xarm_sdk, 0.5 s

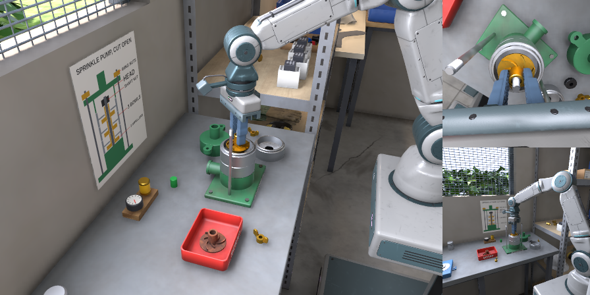R 524 184 144, 1 1 -100, 73 -69 0, 20. Base. Camera 303 912 629, 28 -78 -56, -94 -34 1
arm.set_servo_cartesian([523.8, 184.2, 143.6, -180.0, -0.5, 46.5])
arm.set_gripper_position(156)
base.move(0.0, 0.0, 0.0)

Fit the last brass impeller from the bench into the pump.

arm.set_servo_cartesian([523.8, 184.4, 140.5, -180.0, -0.5, 46.5])
arm.set_gripper_position(310)
